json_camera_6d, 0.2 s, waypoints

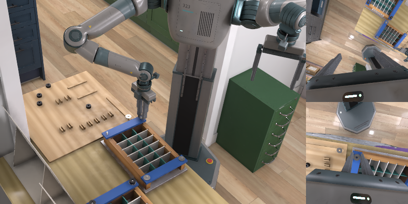R -54 61 2028, -7 76 65, 64 53 -55, 28. L 425 -75 1474, -7 76 65, -96 -24 17, 128. Base. Camera 2320, 7 -76 -65
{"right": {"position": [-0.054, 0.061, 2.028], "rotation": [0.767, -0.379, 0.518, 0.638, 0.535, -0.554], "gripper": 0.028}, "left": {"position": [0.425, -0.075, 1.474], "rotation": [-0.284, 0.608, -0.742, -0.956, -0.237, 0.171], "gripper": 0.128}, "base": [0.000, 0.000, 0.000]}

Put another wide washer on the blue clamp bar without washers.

{"right": {"position": [-0.054, 0.064, 2.030], "rotation": [0.767, -0.379, 0.518, 0.638, 0.537, -0.552], "gripper": 0.000}, "left": {"position": [0.425, -0.074, 1.474], "rotation": [-0.284, 0.609, -0.741, -0.956, -0.237, 0.171], "gripper": 0.128}, "base": [0.000, 0.000, 0.000]}
